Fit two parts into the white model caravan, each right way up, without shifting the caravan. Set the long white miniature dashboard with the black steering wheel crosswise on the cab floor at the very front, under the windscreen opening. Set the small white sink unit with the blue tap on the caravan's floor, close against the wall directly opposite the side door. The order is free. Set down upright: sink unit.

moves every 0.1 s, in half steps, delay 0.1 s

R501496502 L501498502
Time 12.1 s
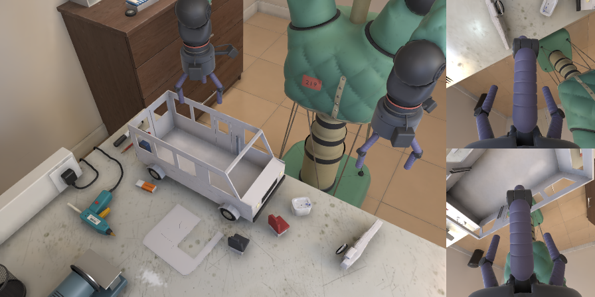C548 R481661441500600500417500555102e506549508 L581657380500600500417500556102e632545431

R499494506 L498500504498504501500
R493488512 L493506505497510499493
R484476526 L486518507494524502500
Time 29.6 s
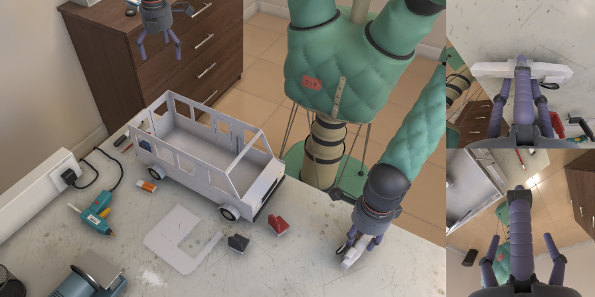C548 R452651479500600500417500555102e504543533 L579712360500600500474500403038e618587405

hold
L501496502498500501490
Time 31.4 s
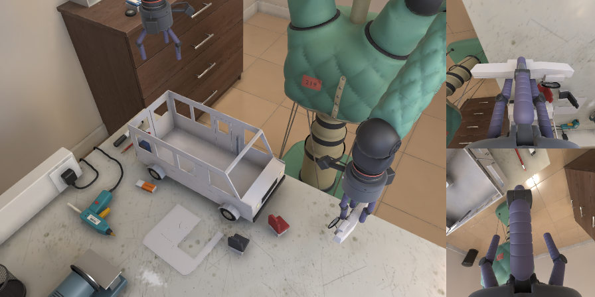C548 R452651479500600501417500555102e504543533 L569687366503600497477498403035e616570413

L409418562495494493500
L406418564495494493500
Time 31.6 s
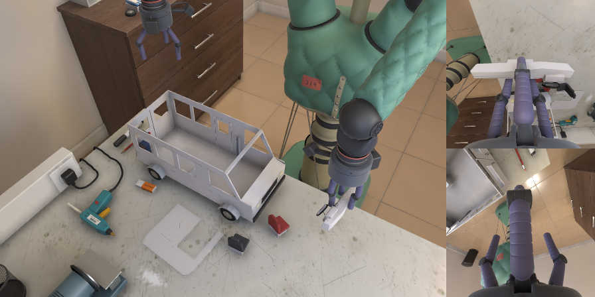C548 R452651479500600500417500555102e504543533 L562680371505600496478497402035e612565417

L405418563495494493500
L406420562495494493500
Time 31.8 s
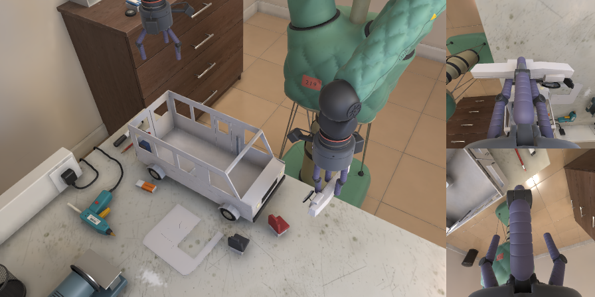C548 R452651479500600501417500555102e504543533 L553674376507600494480496402035e608562421

L408424563495494493500
L406436564494494495500
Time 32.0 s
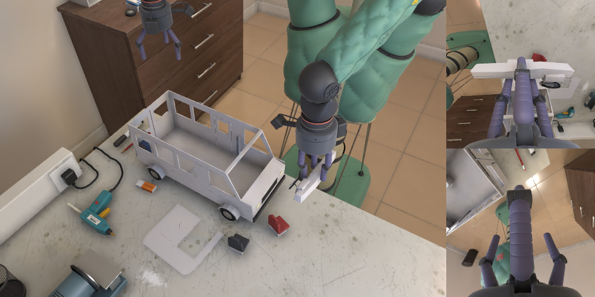C548 R452651479500600500417500555102e504543533 L545667381509599493482495402035e603560425

L403450567494494495500
L398468570495494493500
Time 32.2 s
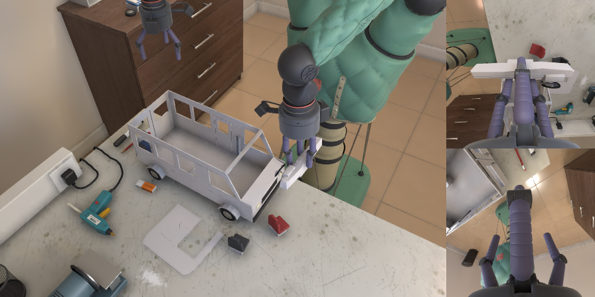C548 R452651479500600500417500555102e504543533 L537662386511599491483493402035e599558429

L392482572495494493500
L389492576494494492500
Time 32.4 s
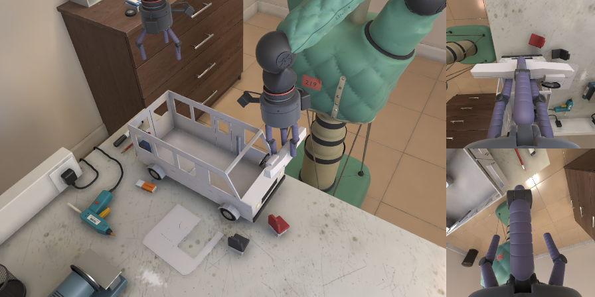C548 R452651479500600500417500555102e504543533 L528659392514599490485492401035e593559432

L388498577493494493500
L388502577494494495500
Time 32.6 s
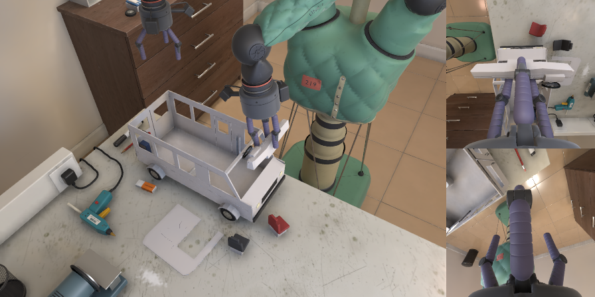C548 R452651479500600500417500555102e504543533 L519659398516598489486491401035e585562435

L391510574494494495500
L401518568497494495500
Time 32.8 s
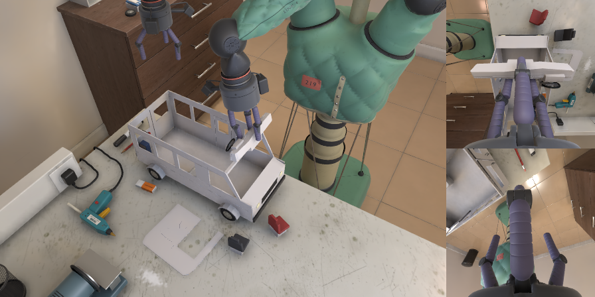C548 R452651479500600500417500555102e504543533 L509659405519597487488489401035e577566439

L416524558497496495500
L440524543
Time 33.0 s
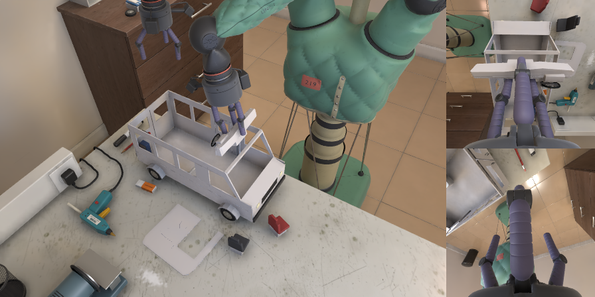C548 R452651479500600500417500555102e504543533 L502661409520597487489489401035e569571443

L461520529
L481512515
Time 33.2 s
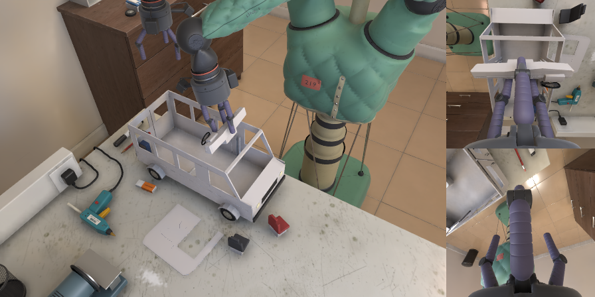C548 R452651479500600500417500555102e504543533 L495664414522597486490488401035e563577446

hold
hold
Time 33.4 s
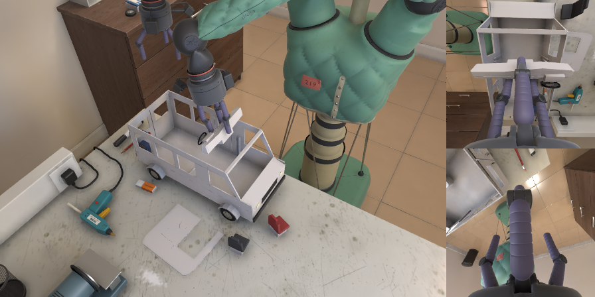C548 R452651479500600500417500555102e504543533 L494665415522597486490488401035e561579447

hold
hold
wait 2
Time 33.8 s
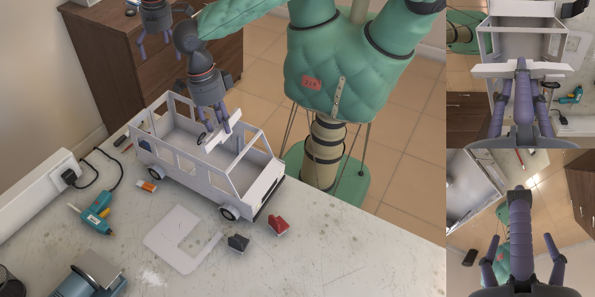C548 R452651479500600500417500555102e504543533 L493665415522597486490488401035e561579447

L504496499
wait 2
L504500499
L504506499500502500500
L507516500499504498500
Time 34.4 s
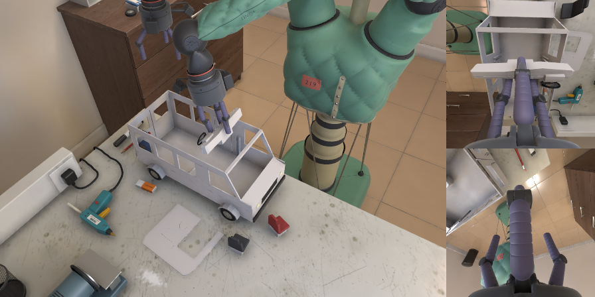C548 R452651479500600500417500555102e504543533 L493665415522597486490488401035e561579447

L511526498498504497500
L514540495495504493500
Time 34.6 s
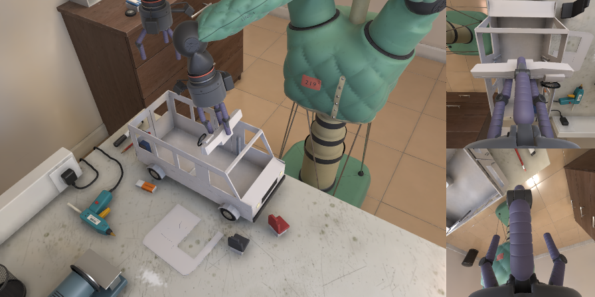C548 R452651479500600500417500555102e504543533 L494666414522597486489488401035e561580447

L517550493494502492500
L520562491492502488500
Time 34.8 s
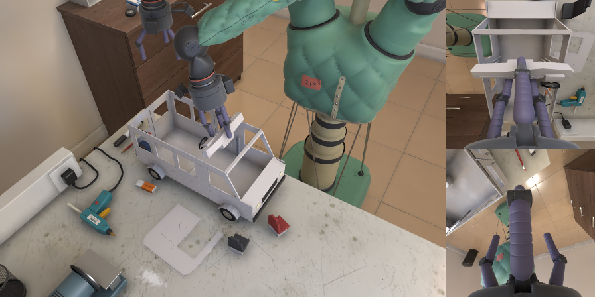C548 R452651479500600500417500555102e504543533 L494669414523596485488487402035e560581447

L524570486492500488500
L528574484491500487500
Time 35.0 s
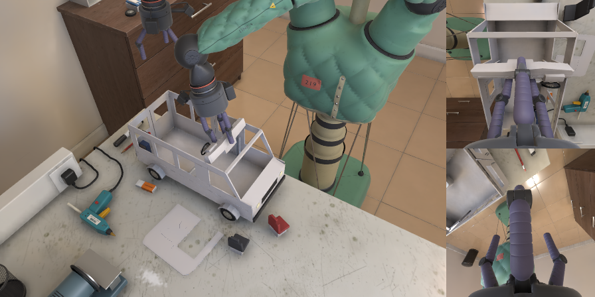C548 R452651479500600500417500555102e504543533 L496674413526595483487486402035e559585447

L531576481491500487500
L534572482490500490500
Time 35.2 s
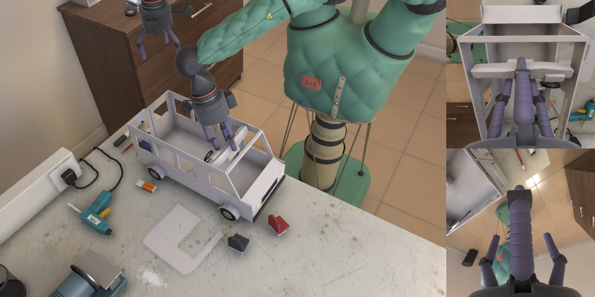C548 R452651479500600500417500555102e504543533 L498681412530593481486484402035e557589446

L535570481490500490500
L537566480492500491500
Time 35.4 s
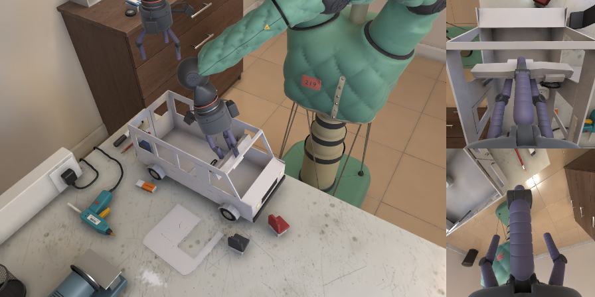C548 R452651479500600500417500555102e504543533 L500687410533592478486482403035e556594446

L537564480493500490500
L533554480
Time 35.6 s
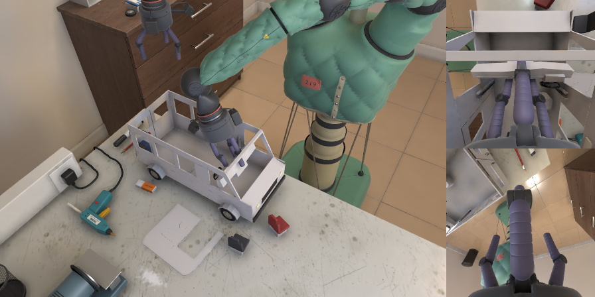C548 R452651479500600500417500555102e504543533 L503693409536590476485480403035e556597445

L528544484497500495500
L521532488
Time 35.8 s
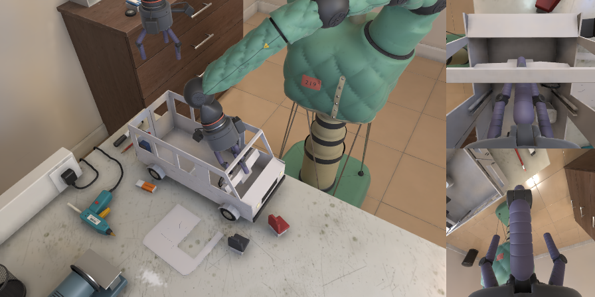C548 R452651479500600500417500555102e504543533 L506699407538589475485479403035e556601444

L517524493498500497500
L512516497
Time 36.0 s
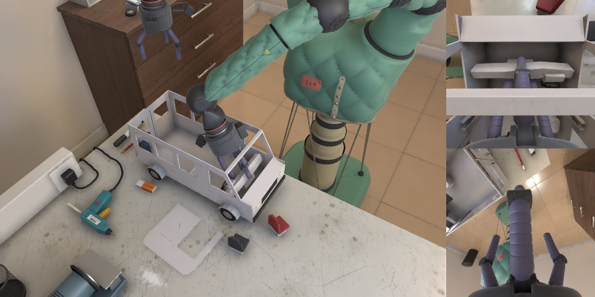C548 R452651479500600500417500555102e504543533 L507702405539588474485479403035e556603443

L508508497
hold
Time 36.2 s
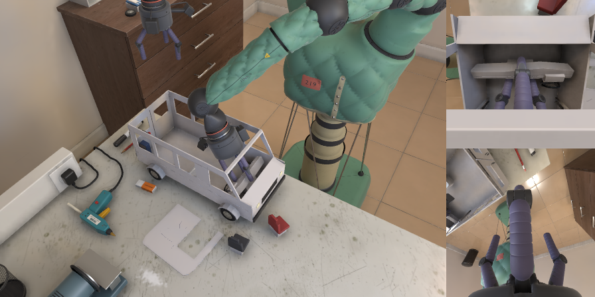C548 R452651479500600500417500555102e504543533 L508704405540588474485478404035e556605443

hold
hold
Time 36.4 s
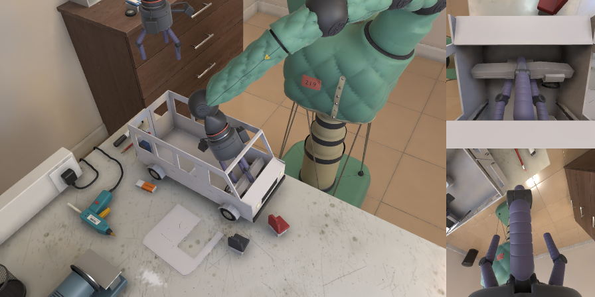C548 R452651479500600500417500555102e504543533 L508704405540588474485478404035e556605443

L503498501500500500510
L503496501500500500506
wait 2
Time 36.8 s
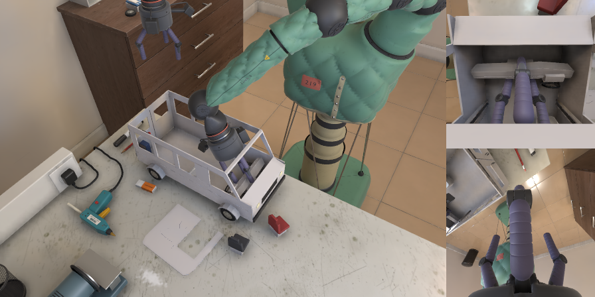C548 R452651479500600500417500555102e504543533 L508705405540588474484478404035e556605443

hold
hold
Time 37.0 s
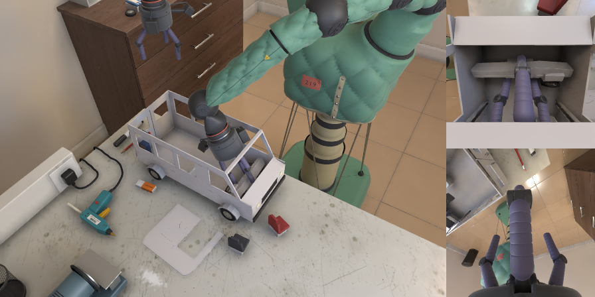C548 R452651479500600500417500555102e504543533 L508704405540588474484478404041e556605443

hold
hold
L504496499499500498500
